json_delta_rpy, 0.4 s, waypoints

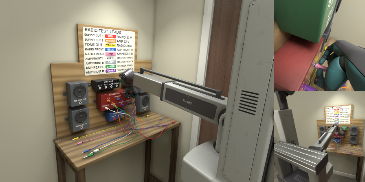R 851 41 1053, 39 23 -89, 19 -97 -17, 0, tips 13 35 105, 19 59 103, 7 33 70, -8 29 64, -17 31 56. Base. Camera -273 644 1419, 83 -50 -24, -51 -86 2

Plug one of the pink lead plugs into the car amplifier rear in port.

{"arm": {"position": {"x": 0.0, "y": 0.0, "z": -0.2}, "grip": 0.04, "thumb": {"thumb_x": 4.1, "thumb_y": -4.0, "thumb_z": -0.7}, "index": {"index_x": -1.2, "index_y": 5.2, "index_z": 1.8}, "middle": {"middle_x": 0.0, "middle_y": 3.3, "middle_z": 13.1}, "ring": {"ring_x": -0.9, "ring_y": 0.9, "ring_z": 8.9}, "little": {"little_x": -0.3, "little_y": 1.3, "little_z": 12.4}}, "base": {"forward": -0.1, "left": -0.1, "turn_left": 0.0}}
